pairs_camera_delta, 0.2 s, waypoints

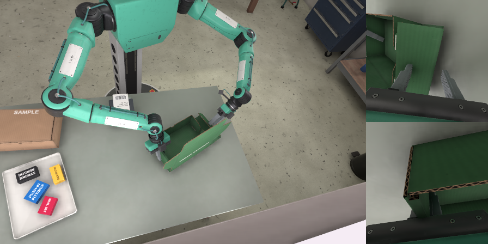R -106 169 1100, 9 77 63, 79 -44 43, 9. L 162 5 1218, -68 67 31, 44 4 89, 59. Base. Camera 1058, 17 -50 -85

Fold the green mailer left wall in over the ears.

R: position x=+0 y=+2 z=+2 rotation rx=-0.7 ry=+0.6 rz=-0.1 grip=-2 | L: position x=-17 y=+11 z=-7 rotation rx=-4.2 ry=-4.7 rz=+2.3 grip=+12 | base forward=+0 left=+0 turn_left=+0.0
